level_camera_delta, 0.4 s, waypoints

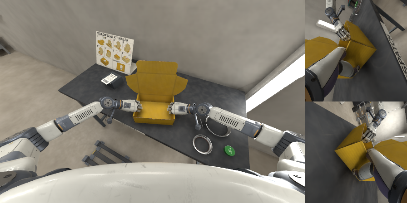R 139 621 364, -18 88 45, -98 -19 -2, 4, tips 14 37 123, 21 56 125, 5 57 124, -12 57 121, -28 59 109. L -116 620 381, 21 88 42, -98 16 15, 6, tips 15 -42 122, 21 -61 124, 4 -64 123, -12 -63 121, -27 -65 109. Base. Head 0 54. Camera 646, 0 81 59, 100 0 0

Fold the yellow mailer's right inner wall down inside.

R499501500503499501496t502515495i500492497m500497499r500498499l501498500 L503499499504501500494t502489496i500504499m500500500r500501500l500501500 B500500500 E501500
